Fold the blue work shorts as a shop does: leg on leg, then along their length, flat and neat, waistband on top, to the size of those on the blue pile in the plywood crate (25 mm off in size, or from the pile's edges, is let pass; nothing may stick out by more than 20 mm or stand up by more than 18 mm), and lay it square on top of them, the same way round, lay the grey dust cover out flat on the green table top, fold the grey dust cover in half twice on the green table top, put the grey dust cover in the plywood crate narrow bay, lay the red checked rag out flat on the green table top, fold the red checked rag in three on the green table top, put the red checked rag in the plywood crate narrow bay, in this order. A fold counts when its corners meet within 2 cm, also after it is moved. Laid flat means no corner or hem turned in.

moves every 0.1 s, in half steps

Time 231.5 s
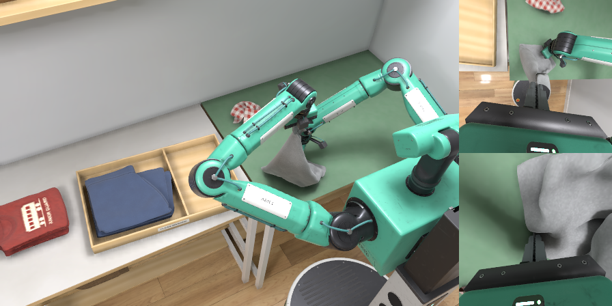C549 R581843535500600500461500408002e657734545 L562756496511597523593482531002e491723421

hold
hold
hold
hold
R507484501 L500502504
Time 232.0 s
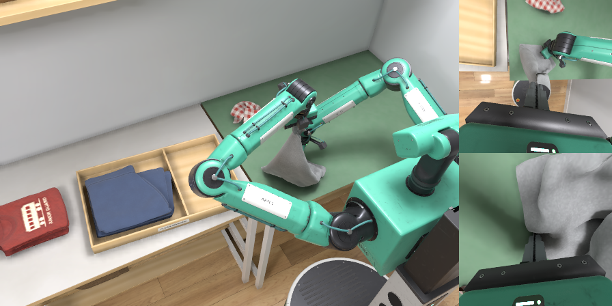C549 R581843535500600500461500408002e656734545 L562756496511597523593482531002e491723421

R516466508 L498510510
R531462524499502503500 L495522515499500498500
R546470533498504505500 L494536518500500496500
R559482543496508506500 L493552520502498495500
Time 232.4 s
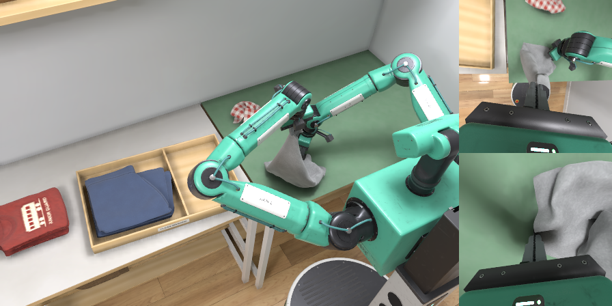C549 R588837540498600499459498409002e665731547 L560762499513596523593480531002e490726422

R567490548494508507500e579494519 L491568519501498493500
R576494553494508507500e595518526 L490580517503498492500
R579494556496510506500e608532527 L492586516503500492500
R584498556497510508500e610530519 L494592516501498493500
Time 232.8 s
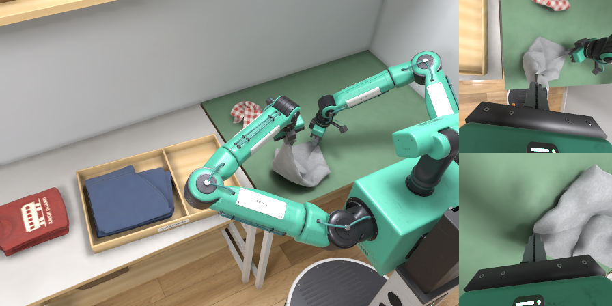C549 R603836551493600496453493412002e685733552 L558779503518595525591474531002e487735421

R583498554495508509500e602524510 L494592516501498493500
R583498554494508507500e604538507 L491592515501498493500
R580498551495510504500e596538501 L489588515501498491500
R577500550497510503500 L488586518501498491500
